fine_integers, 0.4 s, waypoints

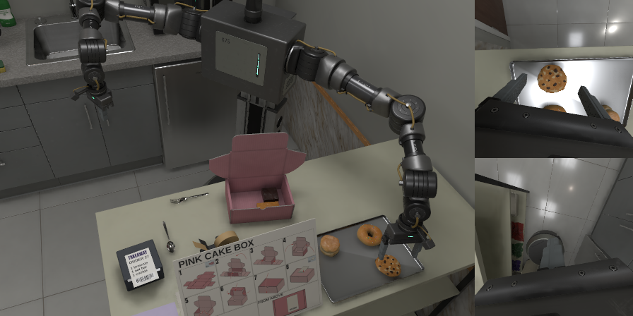R 483 -400 172, 0 0 -100, -26 -97 0, 0. L 433 767 93, 16 11 -98, 57 -82 0, 101. Base. Camera 1293 602 1194, -62 -32 -71, -49 87 5
48287,-39985,17216,-31134,4053,75,0,43262,76683,9302,-29271,-9242,-2836,10109,0,0,0

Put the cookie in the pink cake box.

48289,-39950,17229,-31138,4055,76,11,42625,76038,1812,-29279,-9244,-2858,10109,0,1,-4
